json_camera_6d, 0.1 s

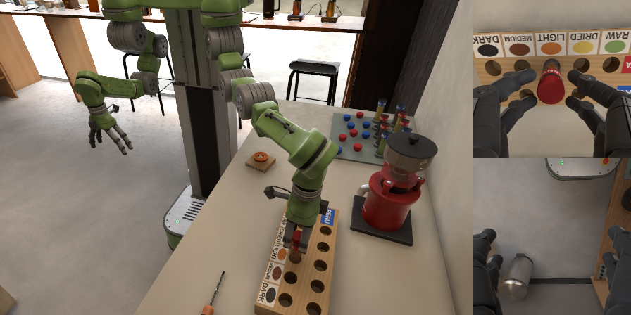R -487 -45 1099, 3 79 61, 94 18 -29, 126, tips 18 -74 147, 18 74 147, -18 74 147, -18 -74 147. L 152 192 687, 3 79 61, 40 -57 72, 35, tips 18 25 147, 18 -26 147, -18 -27 147, -18 26 147. Base. Camera 711, -3 -79 -61
{"right": {"position": [-0.487, -0.045, 1.099], "rotation": [0.345, -0.581, 0.737, 0.938, 0.184, -0.293], "gripper": 0.126, "thumb": [0.018, -0.074, 0.147], "index": [0.018, 0.074, 0.147], "middle": [-0.018, 0.074, 0.147], "ring": [-0.018, -0.074, 0.147]}, "left": {"position": [0.152, 0.192, 0.687], "rotation": [-0.917, -0.219, 0.334, 0.399, -0.569, 0.719], "gripper": 0.035, "thumb": [0.018, 0.025, 0.147], "index": [0.018, -0.026, 0.147], "middle": [-0.018, -0.027, 0.147], "ring": [-0.018, 0.026, 0.147]}, "base": [0.000, 0.000, 0.000]}

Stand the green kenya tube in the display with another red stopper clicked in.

{"right": {"position": [-0.487, -0.046, 1.099], "rotation": [0.345, -0.580, 0.738, 0.938, 0.184, -0.293], "gripper": 0.126, "thumb": [0.018, -0.074, 0.147], "index": [0.018, 0.074, 0.147], "middle": [-0.018, 0.074, 0.147], "ring": [-0.018, -0.074, 0.147]}, "left": {"position": [0.151, 0.184, 0.680], "rotation": [-0.916, -0.212, 0.340, 0.399, -0.565, 0.723], "gripper": 0.033, "thumb": [0.018, 0.025, 0.147], "index": [0.018, -0.025, 0.147], "middle": [-0.018, -0.025, 0.146], "ring": [-0.018, 0.025, 0.147]}, "base": [0.000, 0.000, 0.000]}
